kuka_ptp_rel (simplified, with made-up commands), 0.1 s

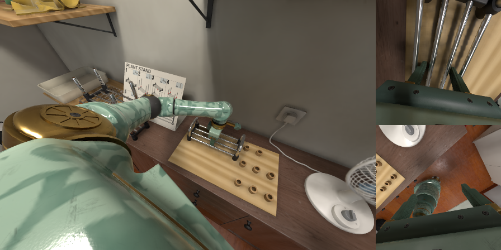R joints 46 70 -25 132 149 -147 122, 342 -334 1052, 0 0 -100, -18 -98 0, 110. L joints 57 39 -67 89 93 -103 5, 487 233 824, 0 0 -100, -95 -31 0, 57. Torso joints 346. Base. Head 46 49. Camera 118 56 1380, 46 47 -75, 72 -70 0

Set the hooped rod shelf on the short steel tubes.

L: PTP_REL {A1 0.00, A2 -0.04, A3 -0.01, A4 -0.07, A5 0.00, A6 0.00, A7 -0.05}
